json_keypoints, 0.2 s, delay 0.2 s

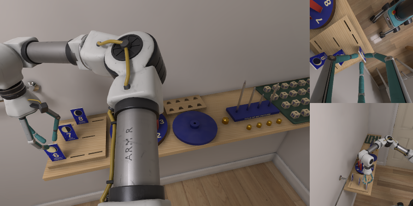R 590 9 118, -1 0 -100, -43 91 0, 24, tips 0 -18 199, 16 9 200, -16 10 199. Base. Camera 101 -262 592, 75 -17 -64, -27 -96 -7
{"arm": {"points": [590.7, 9.1, 237.7, 599.5, -10.9, 117.7, 580.7, 29.1, 117.8], "thumb": [0.0, -18.4, 199.4], "index": [15.8, 9.1, 199.7], "middle": [-16.3, 9.7, 199.3]}, "base": [0.0, 0.0, 0.000]}

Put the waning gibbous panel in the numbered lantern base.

{"arm": {"points": [591.2, 8.5, 223.5, 596.9, -5.0, 103.5, 584.2, 22.0, 103.5], "thumb": [0.0, -10.8, 199.4], "index": [8.3, 4.7, 199.7], "middle": [-10.3, 6.5, 199.3]}, "base": [0.0, -0.1, 0.000]}
